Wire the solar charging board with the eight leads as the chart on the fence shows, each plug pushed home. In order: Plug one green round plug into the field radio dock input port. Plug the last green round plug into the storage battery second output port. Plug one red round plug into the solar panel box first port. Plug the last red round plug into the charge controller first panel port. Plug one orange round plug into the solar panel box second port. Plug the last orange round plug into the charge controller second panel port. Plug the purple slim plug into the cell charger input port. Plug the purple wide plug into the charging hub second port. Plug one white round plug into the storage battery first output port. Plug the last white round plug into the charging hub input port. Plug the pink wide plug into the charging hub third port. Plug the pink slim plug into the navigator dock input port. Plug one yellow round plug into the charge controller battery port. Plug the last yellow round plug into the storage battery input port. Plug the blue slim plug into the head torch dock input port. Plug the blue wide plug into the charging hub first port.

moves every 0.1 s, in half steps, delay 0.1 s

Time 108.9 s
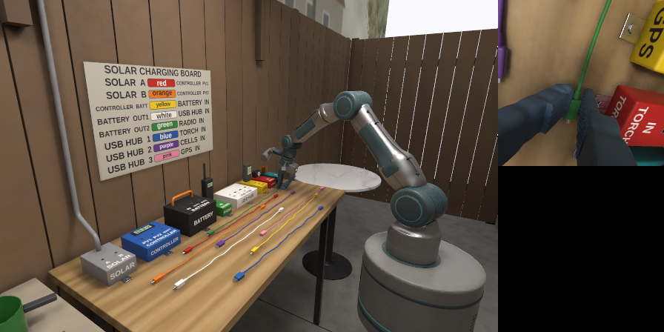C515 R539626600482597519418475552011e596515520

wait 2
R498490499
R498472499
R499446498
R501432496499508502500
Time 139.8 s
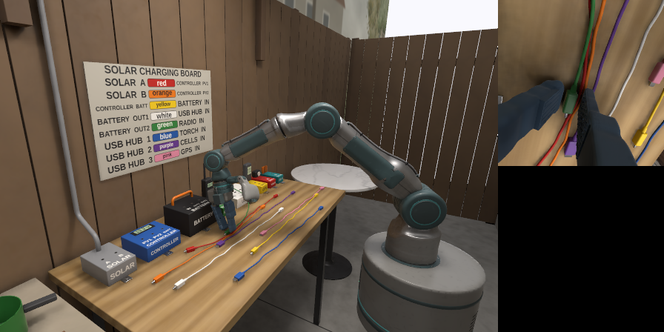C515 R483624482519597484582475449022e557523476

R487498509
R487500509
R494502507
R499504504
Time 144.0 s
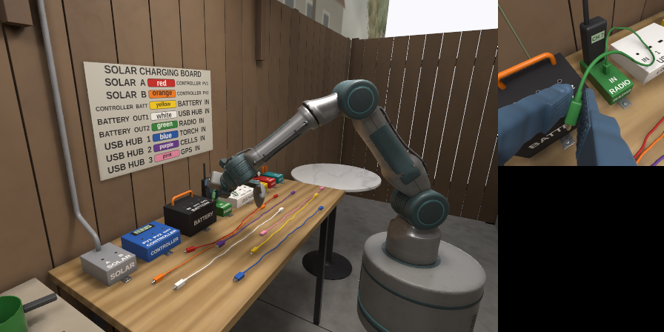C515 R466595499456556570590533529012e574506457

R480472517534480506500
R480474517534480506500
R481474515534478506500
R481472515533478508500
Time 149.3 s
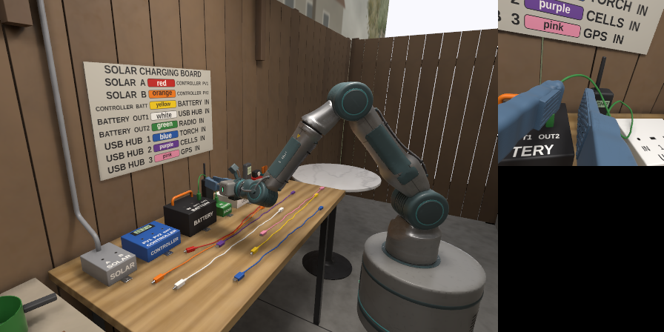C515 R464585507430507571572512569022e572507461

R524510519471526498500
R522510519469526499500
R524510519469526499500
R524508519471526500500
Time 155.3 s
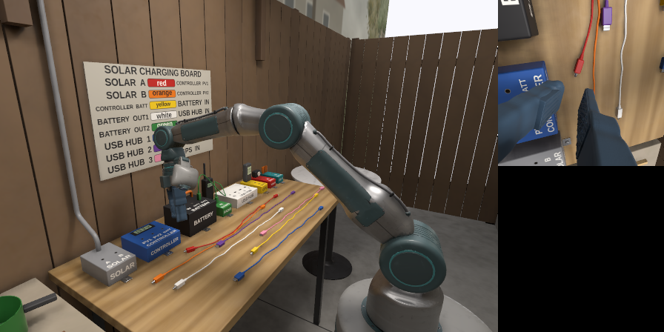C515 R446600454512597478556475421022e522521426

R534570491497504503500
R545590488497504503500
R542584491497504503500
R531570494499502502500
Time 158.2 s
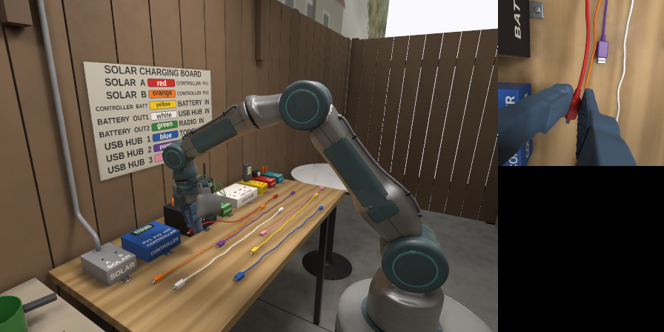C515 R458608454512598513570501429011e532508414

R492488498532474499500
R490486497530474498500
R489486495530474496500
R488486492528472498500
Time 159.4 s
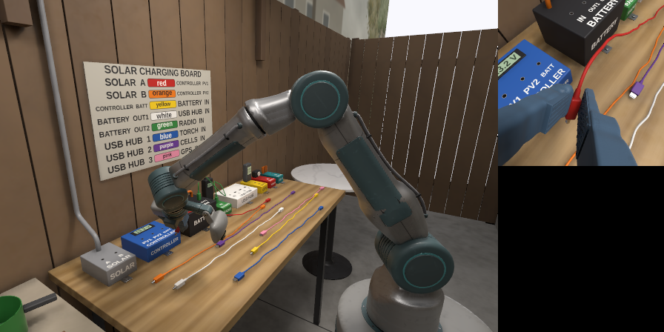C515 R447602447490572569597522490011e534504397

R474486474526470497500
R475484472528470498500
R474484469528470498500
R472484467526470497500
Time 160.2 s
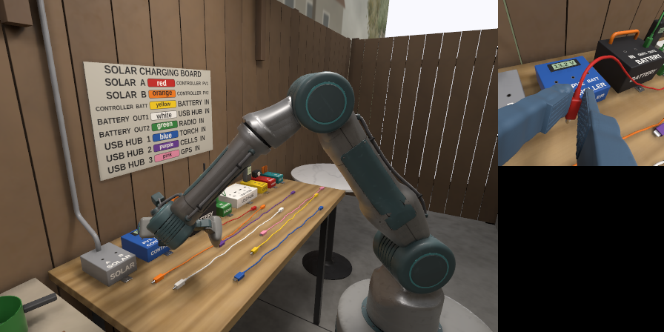C515 R435597434461545580592513538011e532505388

R470484454525470501500
R473484450524470503500
R471484448524468503500
R467488449526468503500
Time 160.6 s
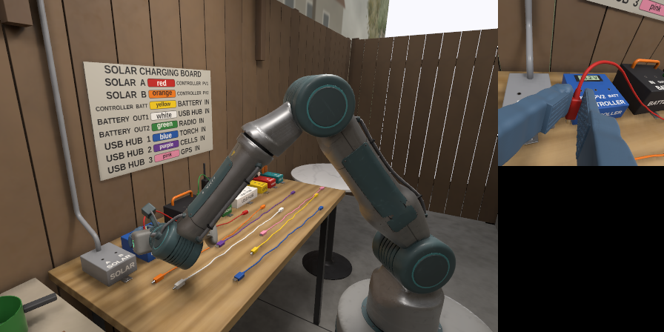C515 R429594424444530577582504558011e531506384

R448498458526470505500
R429512471522474509500
R413524498518484509500
R408532523511492512500
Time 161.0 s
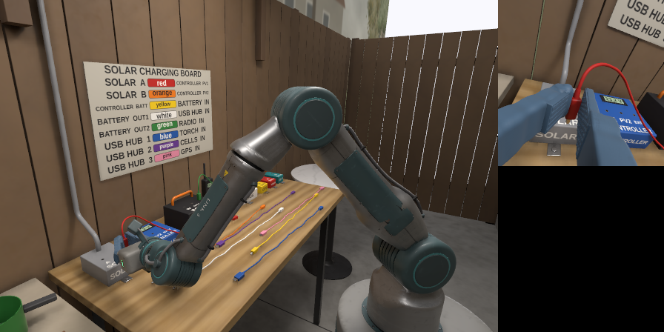C515 R416595417429516569569495572011e525511381

R410538544505500512500
R420538552501506511500
R452522536500506508500
R483506516
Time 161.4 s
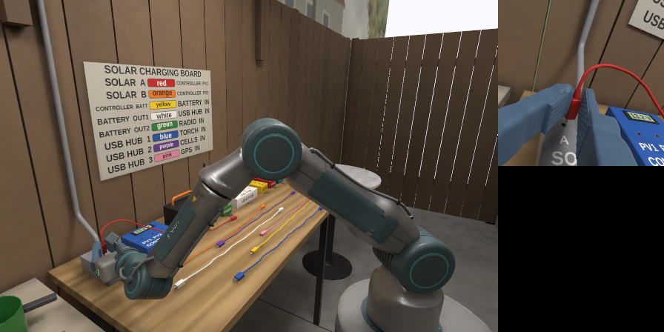C515 R398604425429508570570497571011e510526385

hold
hold
R501502502
R501508502500502500500
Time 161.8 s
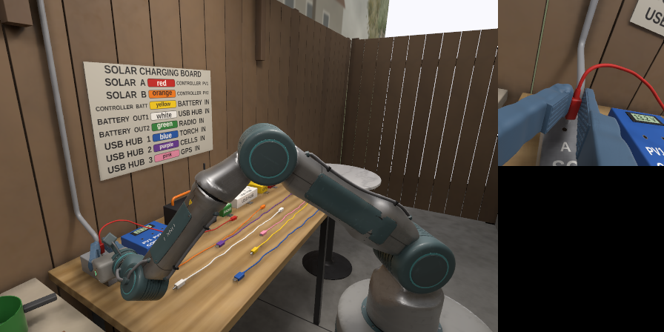C515 R398604426429508570570498571011e508528385

R502508501
R502506501
R504504501
R504506501
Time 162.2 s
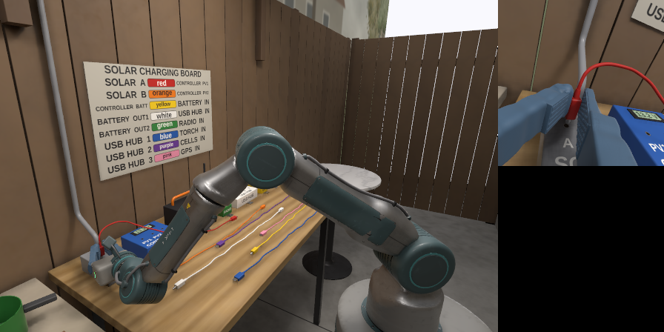C515 R397606426430508571571498571011e507530385

R504510501
R504516501
R504520501
R501524502
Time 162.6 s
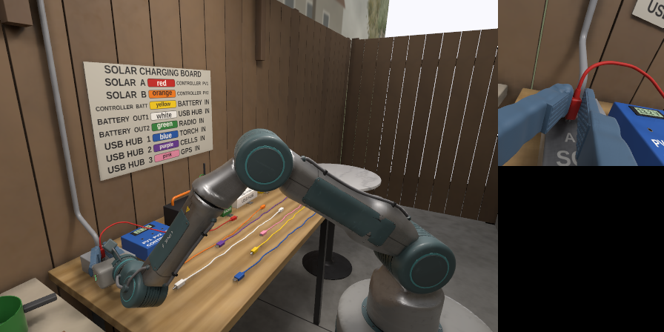C515 R398608426430507571571499571011e506531385

R501532502
R501536502
R501530502
R501528502
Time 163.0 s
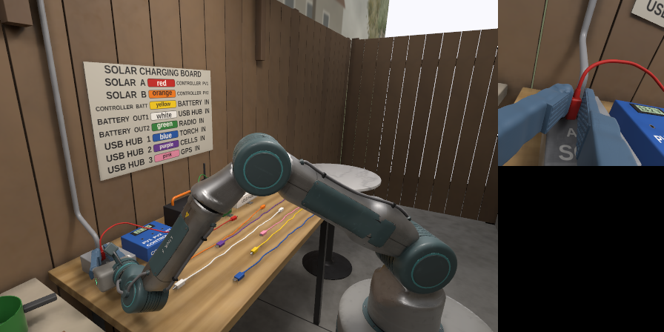C515 R398609426430505571571499571011e505534385

R501516502
R501506502
R501498502
R501494502
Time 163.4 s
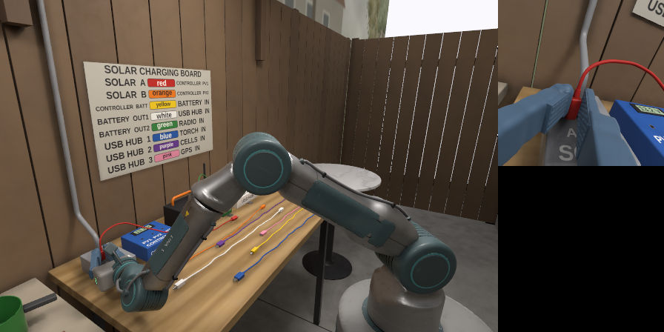C515 R398609426430506571571499571011e505533385

R503492503
hold
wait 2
R503492503500500500510
R503492503500500500506
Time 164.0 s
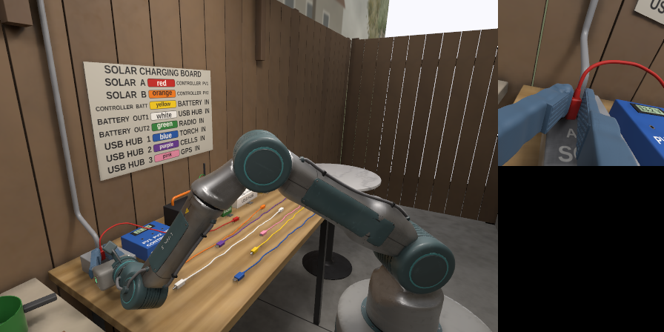C515 R398609426430508571571498571011e506532385

hold
hold
hold
hold
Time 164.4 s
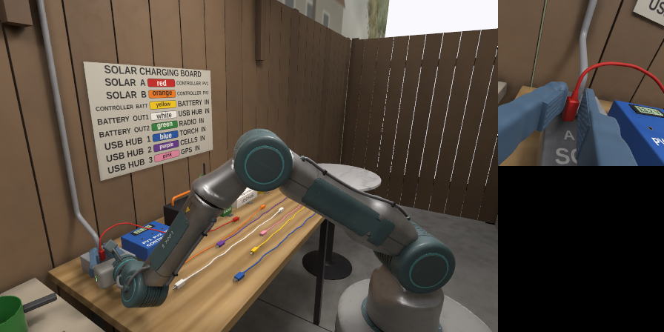C515 R398608427430508571571498571018e506531385

R507496496
R515492490
R527484479
R536474471
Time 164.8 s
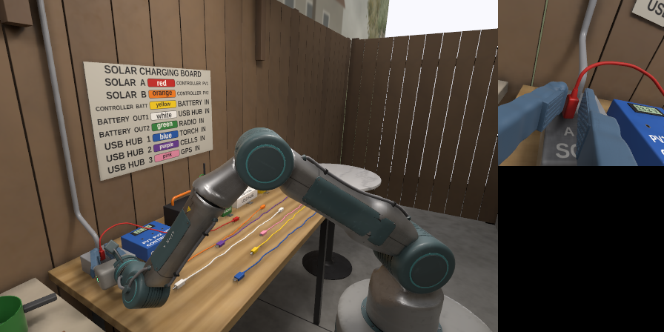C515 R399608425430508571571498571018e507531385

R542456477496502499500
R548432501490508497500
R552432530483512493504
R556454558477516487500
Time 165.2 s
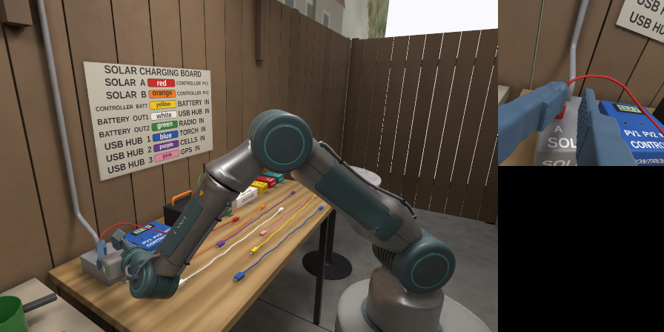C515 R406600422431510572572499569018e514521383

R557482577472520483500
R557496583470522483500
R557502581469520485500
R560504580468520487500
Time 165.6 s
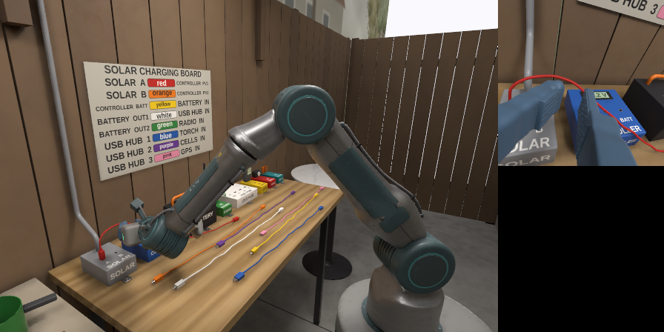C515 R419595437444533576581504558022e525510389

R564504579468520489500
R565504577467520492500
R566504580468520495500
R566504582468520497500
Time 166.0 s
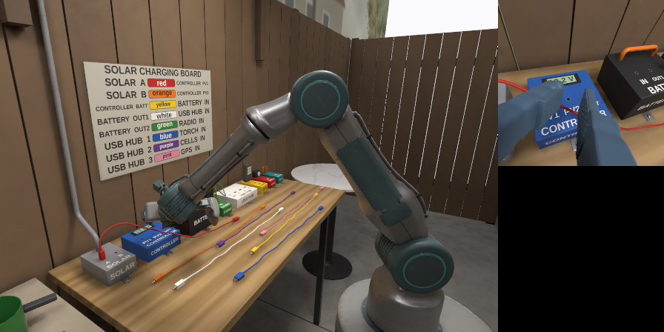C515 R432596453457553573589511545022e534504397

R568504582467522499500
R570502583468524503500
R570502583470526504500
R571502583474526505500
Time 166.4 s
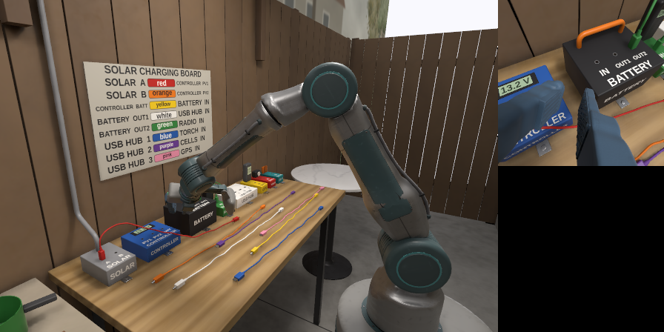C515 R443597468466567566594519529022e542500405

R571500583476526505500
R576500583476528505500
R576502581476530505500
R578502577476532505500
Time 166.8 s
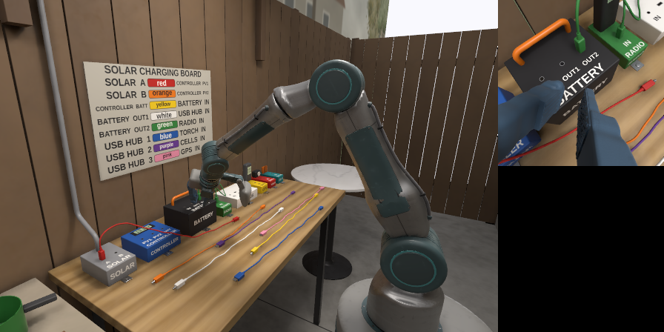C515 R460598487475578557596527504022e548498412

R577502572476530503500
R577500566476530503500
R574500559476530505500
R572502552476528505500
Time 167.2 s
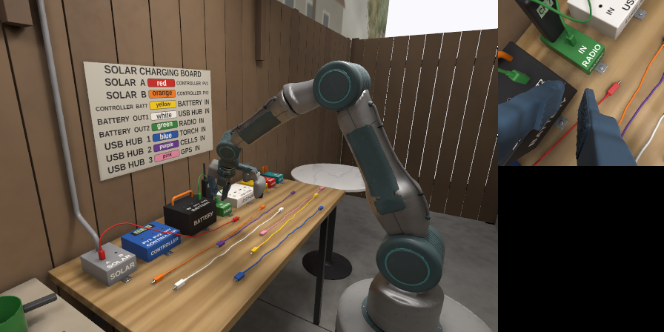C515 R474598500483586548594529482022e553498419

R567502542473526507500
R561502533471522506500
R551500519469520507500
R536500504466514511500
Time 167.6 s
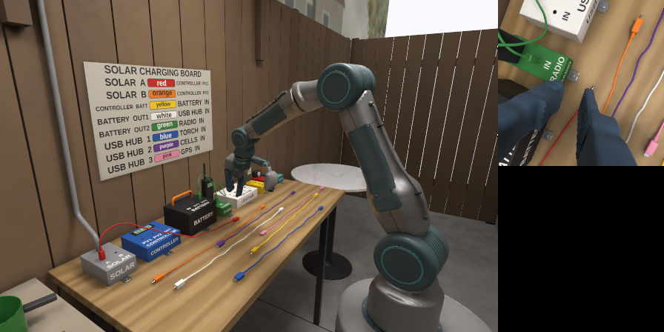C515 R487599509486593534587528460022e557498426

R521498494468532516500
R510496495475570520500
R503498497480600519500
R499498496480610519500
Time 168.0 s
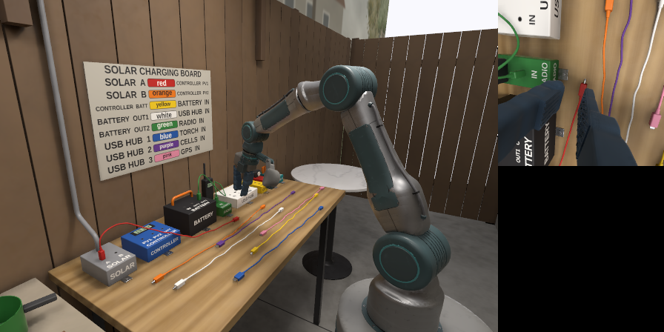C515 R493599510482597518562526426022e560499430

R499498498479612521500
R501498498479612521500
R502498499479612521500
R501498498479610521500
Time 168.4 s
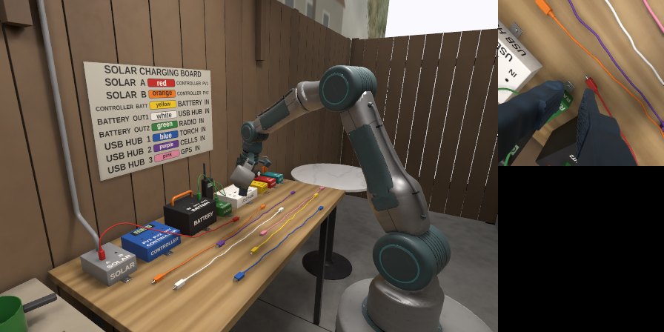C515 R493599510482597518486516402022e560499430

R501496498481612522500
R501496498481612522500
R501498498479612521500
R501498498479610521500
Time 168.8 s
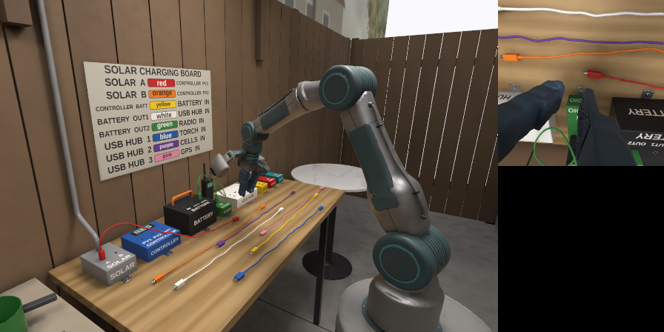C515 R493599510482597519419496441022e560499430

R501498498479610521500
R501496496479612521500
R502498499479612521500
R502498499482612520500
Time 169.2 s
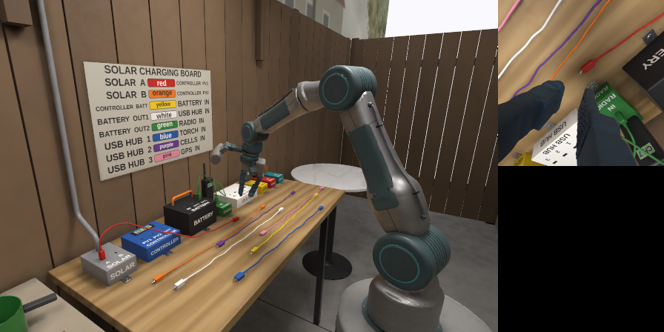C515 R493599510482597518402480507022e560499430

R501498498485588514500
R499496498491546508500
hold
hold
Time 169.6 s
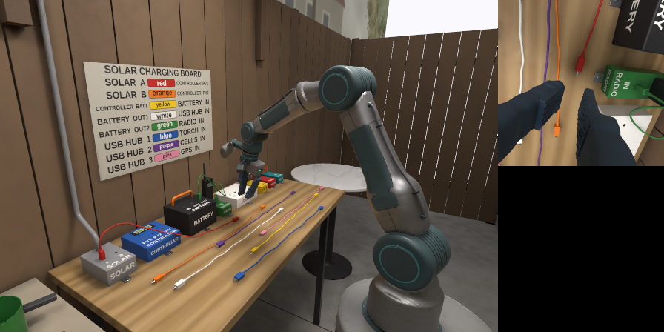C515 R492599510482597518427475563022e559499430

hold
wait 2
R501498496
R499498496
hold
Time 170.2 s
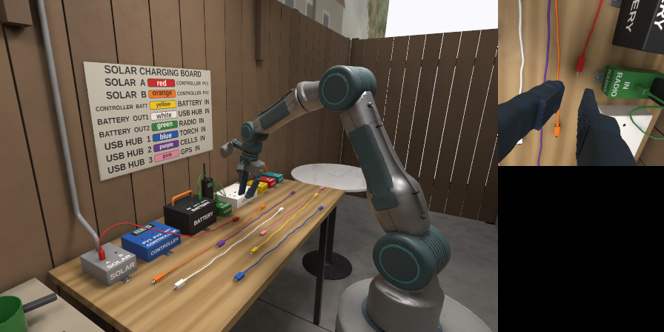C515 R492600510482597518426475563022e559499430

hold
hold
R484534497
R466570496
R454594495
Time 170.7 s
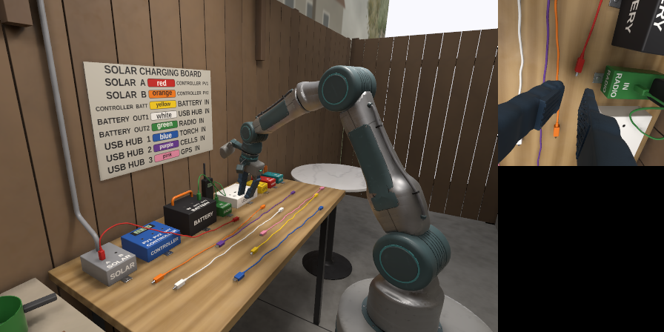C515 R491601510482597518426474563022e558500431

R456586495502502501500
R471570493
R486554492
R498536493
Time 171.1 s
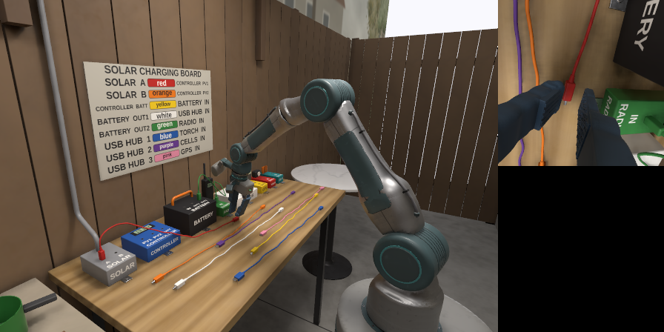C515 R483620509483597519427475563022e549507437

R501524496
R500514500
R500510500
R501504498
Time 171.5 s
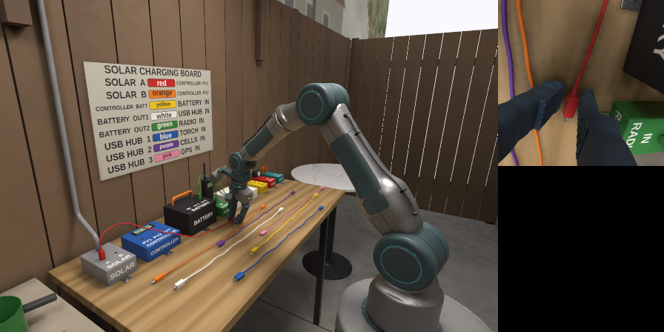C515 R482626508483597519427474563022e547509438

R501504498
R501504498500500500479
hold
R500504500
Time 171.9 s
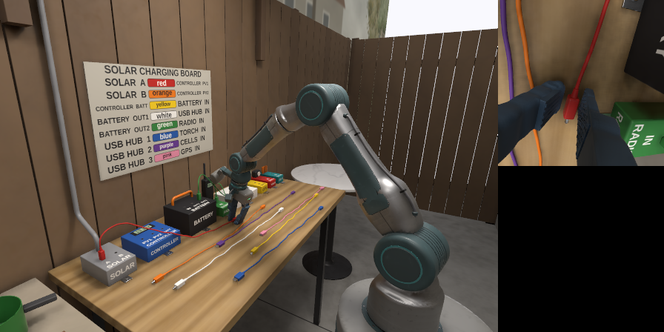C515 R482626508483597519427475563021e547509439

hold
R500502500502500501500
R500502500
hold
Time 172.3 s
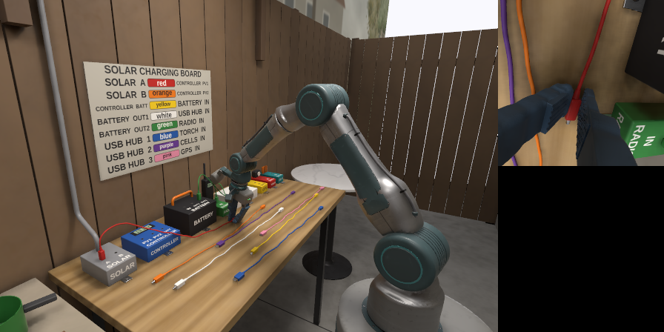C515 R482626508482597519427474563012e547509439

hold
R500486500
R500468500
R501444498
R504432495499502502500
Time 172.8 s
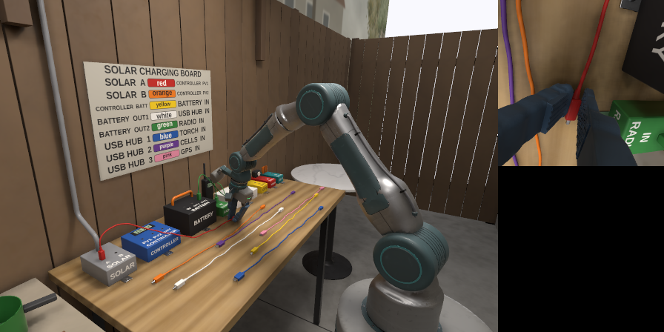C515 R482625509482597519427474563011e548508438

R508434486501510511500
R514448473503520520500
R507462462505526526500
R492470456502528528500
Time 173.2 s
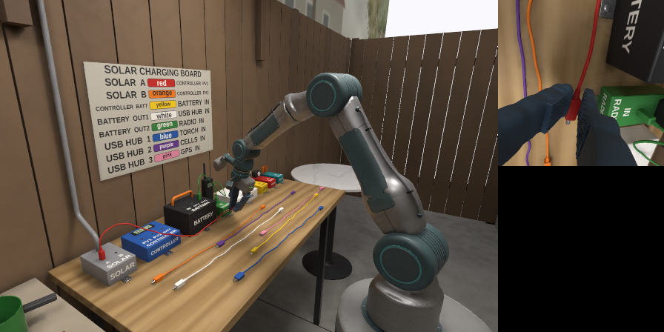C515 R483612506477595522433469568011e554502431

R479480452502526528500
R472484452500526529500
R469484449499526531500
R467484449499526531500
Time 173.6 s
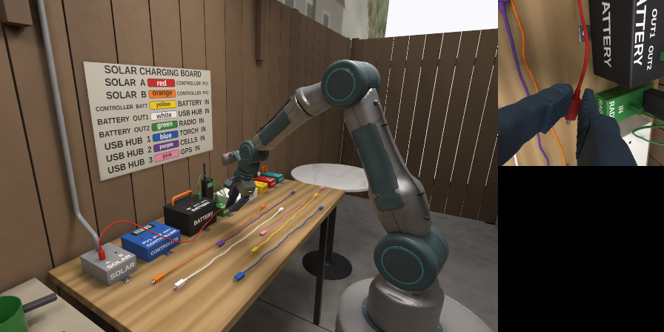C515 R480608497464588529455456578011e559496422

R463484448499524531500
R461484449499524533500
R459482448499522533500
R456482445497522532500
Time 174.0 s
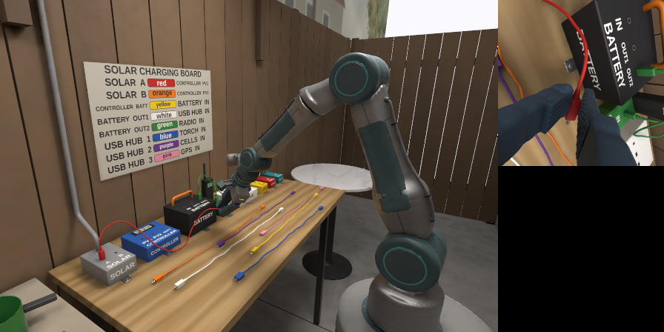C515 R472605487451579537481449584011e561494416

R451480446497522532500
R449482446496522534500
R449480446496520534500
R449480447496520534500
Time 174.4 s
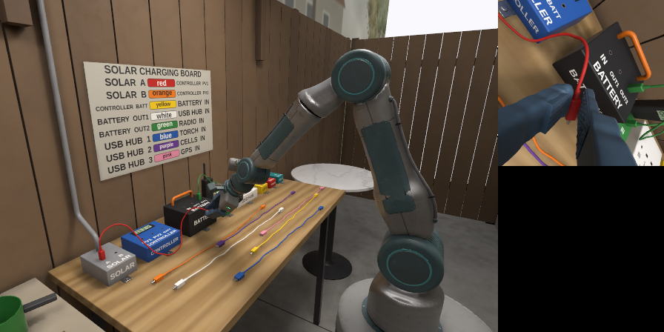C515 R463602477441566545508449585011e560493411

R448480449496520534500
R448482451496518534500
R448480451496518536500
R447482453496518536500
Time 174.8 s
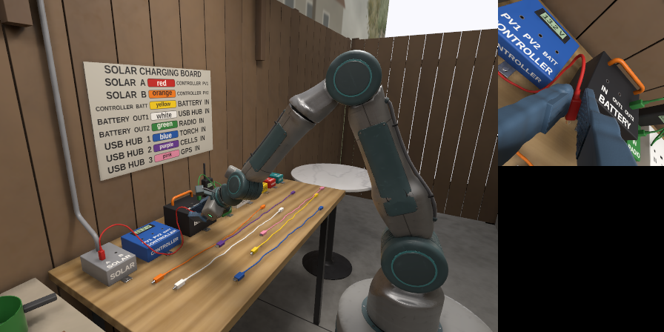C515 R452598467433552553532455584011e554494407

R445480455498518537500
R445482459498516537500
R447482461498516537500
R448482464498516537500
